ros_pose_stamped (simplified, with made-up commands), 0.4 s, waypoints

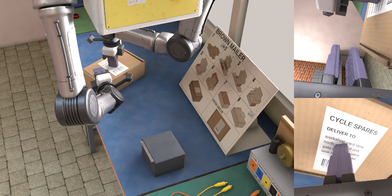R 355 6 947, 0 0 -100, 82 -58 0, 0. L 252 92 994, 100 -1 0, 0 0 -100, 14. Base. Camera -941 334 1916, 71 -26 -66, -35 -94 0
right_pose: {position: {x: 0.3553, y: 0.0056, z: 0.9466}, orientation: {x: 0.888, y: 0.460, z: -0.001, w: 0.000}}
right_gripper: {position: 0.0000}
left_pose: {position: {x: 0.2516, y: 0.0924, z: 0.9945}, orientation: {x: -0.500, y: 0.502, z: -0.501, w: 0.496}}
left_gripper: {position: 0.0142}
base: {forward: 0.0000, left: 0.0000, turn_left: 0.000}

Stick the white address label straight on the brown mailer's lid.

right_pose: {position: {x: 0.3502, y: 0.0033, z: 0.9526}, orientation: {x: 0.886, y: 0.464, z: 0.000, w: 0.000}}
left_pose: {position: {x: 0.2510, y: 0.0927, z: 0.9945}, orientation: {x: -0.500, y: 0.501, z: -0.502, w: 0.497}}
base: {forward: -0.0004, left: 0.0000, turn_left: 0.000}
